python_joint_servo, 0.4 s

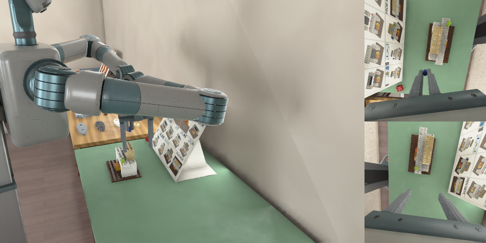R joints 79 28 -87 138 -99 95 35, 379 -83 173, 0 1 -100, 97 -26 0, 91. L joints 97 40 -110 129 83 -74 -1, 463 169 157, 1 0 -100, -100 -1 -1, 14. Torso joints 726. Base. Camera -115 -1091 675, 54 77 -34, 82 -58 0
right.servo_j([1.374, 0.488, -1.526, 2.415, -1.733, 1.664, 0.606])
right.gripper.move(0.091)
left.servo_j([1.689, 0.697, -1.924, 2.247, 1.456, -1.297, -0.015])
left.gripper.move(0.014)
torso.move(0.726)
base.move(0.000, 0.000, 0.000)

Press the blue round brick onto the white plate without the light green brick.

right.servo_j([1.378, 0.710, -1.505, 2.426, -1.720, 1.644, 0.397])
right.gripper.move(0.128)
left.servo_j([1.657, 0.648, -1.919, 2.442, 1.384, -1.326, 0.230])
left.gripper.move(0.000)
base.move(0.000, 0.000, 0.001)
